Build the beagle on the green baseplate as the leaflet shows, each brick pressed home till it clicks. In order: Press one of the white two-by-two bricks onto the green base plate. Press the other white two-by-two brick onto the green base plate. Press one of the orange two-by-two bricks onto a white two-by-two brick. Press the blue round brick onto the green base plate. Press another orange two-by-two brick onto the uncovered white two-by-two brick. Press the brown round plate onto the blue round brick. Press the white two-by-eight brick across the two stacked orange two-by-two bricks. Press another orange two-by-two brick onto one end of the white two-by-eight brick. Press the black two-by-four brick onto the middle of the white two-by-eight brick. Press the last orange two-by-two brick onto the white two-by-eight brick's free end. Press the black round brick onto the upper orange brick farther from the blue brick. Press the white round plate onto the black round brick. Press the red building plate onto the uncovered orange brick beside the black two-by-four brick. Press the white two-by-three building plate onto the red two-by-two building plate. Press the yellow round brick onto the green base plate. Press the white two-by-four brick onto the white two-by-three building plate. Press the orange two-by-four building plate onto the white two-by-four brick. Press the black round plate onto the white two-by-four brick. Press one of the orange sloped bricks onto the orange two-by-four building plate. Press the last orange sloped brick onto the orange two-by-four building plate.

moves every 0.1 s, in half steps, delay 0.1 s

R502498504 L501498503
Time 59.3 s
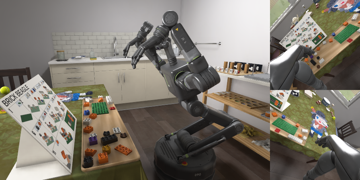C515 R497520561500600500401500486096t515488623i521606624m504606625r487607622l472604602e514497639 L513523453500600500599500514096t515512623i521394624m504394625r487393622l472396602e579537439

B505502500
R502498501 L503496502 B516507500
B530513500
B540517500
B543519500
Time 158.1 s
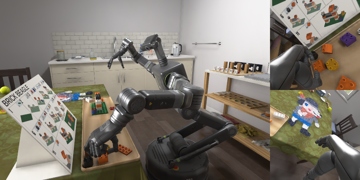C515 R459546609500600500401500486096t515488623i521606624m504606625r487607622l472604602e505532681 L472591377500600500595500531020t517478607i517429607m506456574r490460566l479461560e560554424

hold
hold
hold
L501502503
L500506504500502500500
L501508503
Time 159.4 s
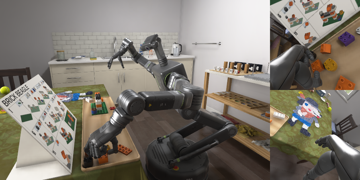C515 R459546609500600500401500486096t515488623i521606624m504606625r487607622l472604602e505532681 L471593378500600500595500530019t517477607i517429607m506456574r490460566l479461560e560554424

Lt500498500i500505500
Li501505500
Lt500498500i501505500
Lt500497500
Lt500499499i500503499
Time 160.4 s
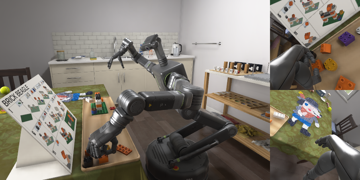C515 R459546608500600500401500486096t515488623i521606624m504606625r487607622l472604602e505533681 L471592378500600500595500530008t518470607i519439608m506456571r490460563l479461558e560554424

L491424544m500500497r500500497l500500498
L486426570t501492495i501509495m500500497r500500497l500500498e503484499
L481440588i502510495m500500497l500500498e503486499
L479454598t500490495i502511494m500500497r500499497l500499498e500492500
L477468602m500500497l500499498e496494500
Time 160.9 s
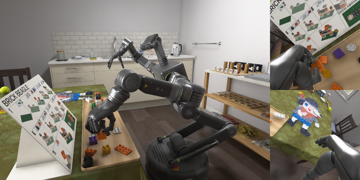C515 R460546609500600500401500486096t515488623i521606624m504606625r487607622l472604602e505532681 L468576391500600500595500530007t518470607i518438608m506456567r490460559l479460554e560551424

Re495506497 L476474604500502500500l500499498e492490502
L477476606m500499498r499499499
L477480609
L477482606
L479488606r500499499l500499499
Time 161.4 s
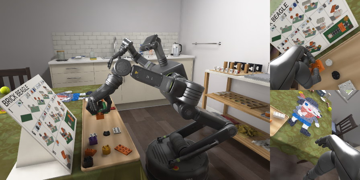C515 R459546609500600500401500486096t515488623i521606624m504606625r487607622l472604602e504533681 L461569419500600500596501529008t518470607i518439608m506455563r490458557l478459552e558549425

L476490608
L476492608e459470512
L477494606
L478492607500502500500
L477496606
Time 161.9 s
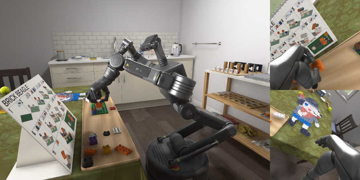C515 R459546609500600500401500486096t515488623i521606624m504606625r487607622l472604602e504533681 L455567447500600500596500529008t518470607i518439608m506455563r490458556l478458551e549543427

L476498608
L477500606e437464531
L477502606
L477504606
L480512594
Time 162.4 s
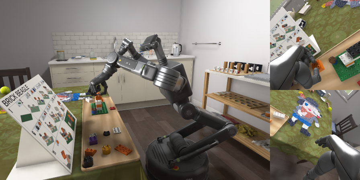C515 R459546609500600500401500486096t515488623i521606624m504606625r487607622l472604602e504533681 L448568475500600500596500528008t518470607i518439608m506455563r490458556l478458551e533534434

L483520582
L489526557
L496528528e480500513
L500520507
hold
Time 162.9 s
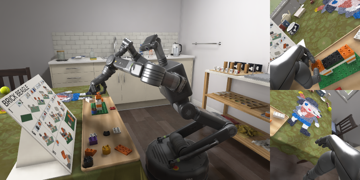C515 R459547609500600500401500486096t515488623i521606624m504606625r487607622l472604602e504533681 L444573493500600500596500528008t518470607i518439608m506455563r490458556l478458551e521532441

hold
hold
hold
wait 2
L502498497
hold
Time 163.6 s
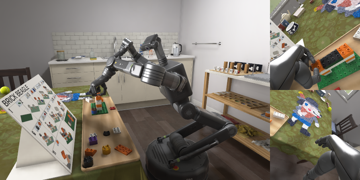C515 R459547609500600500401500486096t515488623i521606624m504606625r487607622l472604602e504532681 L444575493500600500596500528008t518470607i518439608m506455563r490458556l478458551e521532441

hold
hold
L502500501502504501500
L501500503505508503500
hold
L501500498
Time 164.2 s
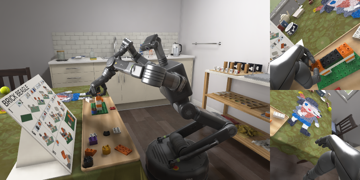C515 R459547609500600500401500486096t515488623i521606624m504606625r487607622l472604602e504532681 L444575493499600502597501525008t518470607i518439608m506455563r490458556l478458551e522533440

L502502501
L502504501
L500502500
L499500497
L502500497
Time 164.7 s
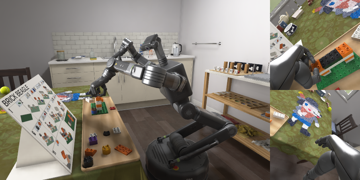C515 R459546609500600500401500486096t515488623i521606624m504606625r487607622l472604602e504532681 L443576493499600502597501525008t518470607i518439608m506455563r490458556l478458551e522534440

L507500497
L506500502
L505502503
L502504504500502500500
L500508500
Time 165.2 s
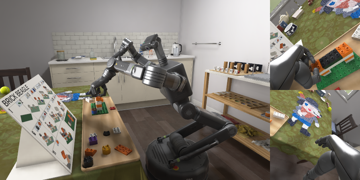C515 R459546609500600500401500486096t515488623i521606624m504606625r487607622l472604602e504532681 L444576493498600502597501525008t518470607i518438608m506455563r490458556l478458551e522534439

L500508500
hold
hold
L500514500
L500520500
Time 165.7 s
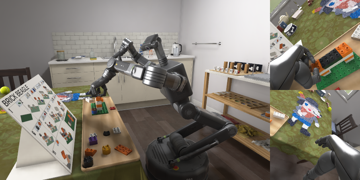C515 R460547609500600500401500486096t515488623i521606624m504606625r487607622l472604602e504533681 L444576493498600502597501524008t518470607i518438608m506455563r490458556l478458551e522534439

L502524501t499491496r500499500
L503526499
L502526501t501491496
L500524500
L500514500
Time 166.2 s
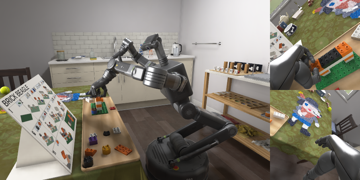C515 R460546609500600500401500486096t515488623i521606624m504606625r487607622l472604602e504533681 L444577493497600503597502524008t518469606i518438607m506455563r490457556l478458551e522535439

L502504501
L502504501
L502504501
hold
hold
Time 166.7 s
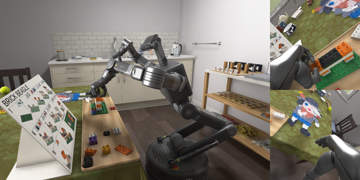C515 R459547609500600500401500486096t515488623i521606624m504606625r487607622l472604602e504533681 L443577493498600503597501524008t518469606i518438608m506455563r490457556l478458551e522535439

L503500499t501493497i502509497
L503498499t500498499i500503499
Lt500501500i500499500
L503494499t500502500
L505478489t500503500i500497500
L506462475500498500500t500503500i500497500e515488495
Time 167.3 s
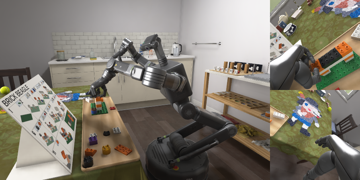C515 R459546609500600500401500486096t515488623i521606624m504606625r487607622l472604602e504532681 L443577493499600502597501524009t518470606i518437608m506455563r490457556l478458551e522535439

L509462442500494500500t499505500i499493500m500501502r500501502l500501501e534490484
L513472410500492500500t499506500i499493500m500501506r500502503l500502504
L516482394500492500500m500502507r500502507l501503504
L517488392500492500500m500501507l501501505
L517494392498492499500m500500505
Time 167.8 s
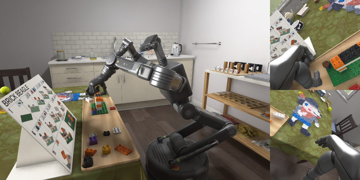C515 R459546609500600500401500486096t515488623i521606624m504606625r487607622l472604602e504533681 L446569476498600502596501529020t517478607i517429608m506457568r490459560l478460554e532536434

L516498391498492499500m500499504r500500502l500500503
L516498391498490499500r500500502e542520482
L516498391498490499500l500500502e540516486
L517498392500492500500r500500502e536514488
L517502392500492500500r500501501e533516490
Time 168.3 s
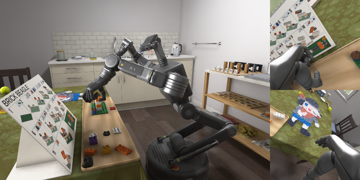C515 R459546609500600500401500486096t515488623i521606624m504606625r487607622l472604602e504533681 L450569447499600502593500536021t517478607i517429608m506456574r490459565l478461558e545542428

L516502394497492501500l501500501
L515506393497490501500
L515506395498490499500
L516508394498492499500
L516510394497492501500
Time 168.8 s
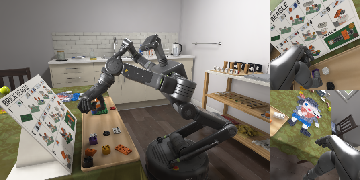C515 R459546609500600500401500486096t515488623i521606624m504606625r487607622l472604602e504533681 L454570418500600501590500544021t517478607i517429608m506456574r490460566l479461560e551546426

L516514394499492502500e499502502
L515518395500492500500e494500501
L515522395498492499500e484498502
L514534402497492501500e480502501
L514542409497492501500
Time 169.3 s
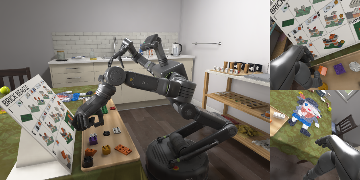C515 R460546609500600500401500486096t515488623i521606624m504606625r487607622l472604602e504533681 L458576389500600501587499550021t517478607i517429608m506456574r490460566l479461560e550547426

L512550429497492501500
L507552452
L504544476
L502530494
L502514501
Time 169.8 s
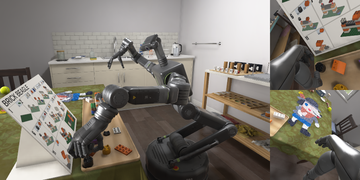C515 R459546608500600500401500486096t515488623i521606624m504606625r487607622l472604602e504533681 L460589372500600500584500554021t517478607i517429608m506456574r490460566l479461560e546550426

hold
hold
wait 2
L502498504
L501498506
hold
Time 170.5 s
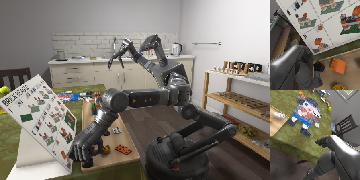C515 R459546609500600500401500486096t515488623i521606624m504606625r487607622l472604602e504533681 L460591372500600500584500554021t517478607i517429608m506456574r490460566l479461560e547550426

hold
hold
L502500504500502500500
L502504504500504500500
L502506501500504500500
L502504501
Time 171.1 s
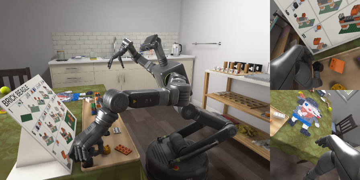C515 R459546609500600500401500486096t515488623i521606624m504606625r487607622l472604602e504533681 L460592373500600500585500553021t517478607i517429608m506456574r490460566l479461560e547551426

hold
hold
hold
Lt500495500i500505500
hold
Li501505500
